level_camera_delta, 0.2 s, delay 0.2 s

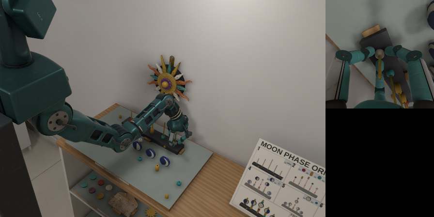R 131 889 972, 0 100 0, -100 0 -2, 25, tips 0 -21 151, 18 11 152, -19 11 152. Base. Camera 952, 5 58 81, 100 -8 0

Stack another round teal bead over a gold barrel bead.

R491487479500501501503t500498501i501501500m499500500 B500500500
